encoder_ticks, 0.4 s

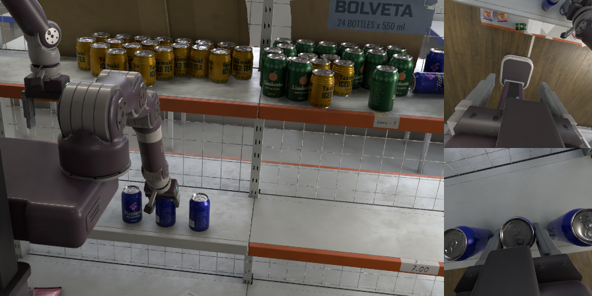R joints 1 96 12 47 0 -11 -1, 631 -195 615, 58 -1 -82, 0 -100 1, 65. L joints -29 18 10 120 0 33 29, 349 28 973, 0 0 -100, 0 -100 0, 94. Torso joints 708. Camera -783 -511 1472, 90 9 -42, 12 -99 4
2054,3141,2189,2586,2054,1919,2034,65,1716,2254,2157,3410,2047,2418,2380,94,708

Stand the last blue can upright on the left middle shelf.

2054,3146,2189,2582,2052,1916,2036,84,1716,2255,2157,3408,2047,2419,2380,94,708
